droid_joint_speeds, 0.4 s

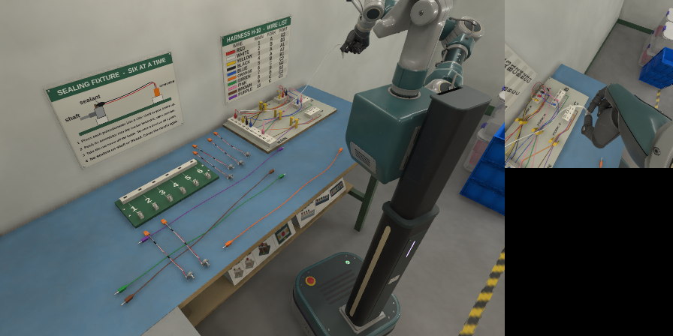R joints 122 59 -97 112 87 -93 129, 525 -203 1135, 27 48 -84, 39 -85 -36, 0, tips 18 36 106, 19 56 108, 7 45 63, -10 43 55, -22 42 50. Torso joints 651. Base. Camera -445 693 1608, 68 -34 -65, -45 -89 -1

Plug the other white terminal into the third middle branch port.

[0.00, 0.00, 0.00, 0.00, 0.00, 0.00, 0.00, 1.00, 0.000, 0.000, 0.000, 0.000, 0.000, 0.000, 0.000, 0.000, 0.000, 0.000, 0.000, 0.000, 0.000, 0.000, 0.000, 0.000, 0.000, 0.000, 0.000]
